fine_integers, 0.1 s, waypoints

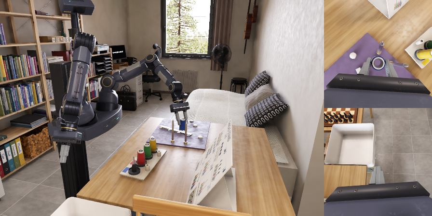R 227 -542 955, 6 -53 -85, -99 -10 0, 0. L 629 36 948, 30 -36 -88, -77 -64 0, 39. Base. Camera 865 -1249 1465, -26 91 -31, 96 28 0
22655,-54245,95501,20111,-18108,5807,0,62889,3641,94775,25942,-12111,6490,3945,0,0,0

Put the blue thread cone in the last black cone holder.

22664,-54219,95505,20198,-18115,5823,26,60802,1145,103432,25903,-12184,6453,2663,1,88,-1
